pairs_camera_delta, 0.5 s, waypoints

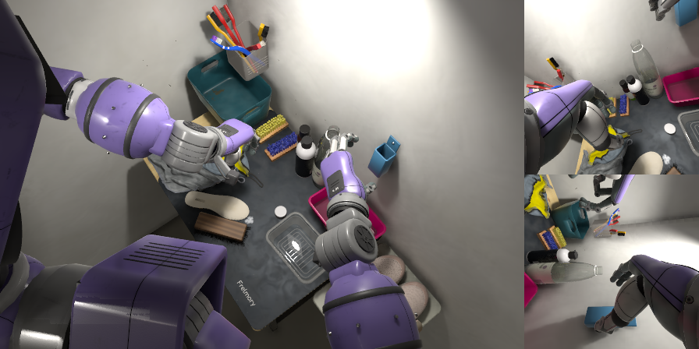R 183 -15 738, 63 -22 75, -51 -84 19, 76, tips 15 2 125, 21 92 125, 4 92 125, -12 93 122. L -44 -34 830, 5 44 90, -53 77 -35, 43, tips 15 -18 124, 24 -75 125, 6 -76 125, -10 -40 66. Camera 957, -5 -44 -90

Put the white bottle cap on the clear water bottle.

R: position x=-11 y=-1 z=+5 rotation rx=+9.4 ry=+29.1 rz=-14.7 thumb thumb_x=+0 thumb_y=+0 thumb_z=+0 index index_x=+0 index_y=+1 index_z=+1 middle middle_x=+0 middle_y=+0 middle_z=+0 ring ring_x=+0 ring_y=+0 ring_z=+0 | L: position x=+72 y=+87 z=+92 rotation rx=+0.7 ry=+5.5 rz=+10.2 grip=+1 thumb thumb_x=+0 thumb_y=+0 thumb_z=+0 index index_x=+0 index_y=+0 index_z=+0 middle middle_x=+0 middle_y=+0 middle_z=+0 ring ring_x=+0 ring_y=+0 ring_z=+0
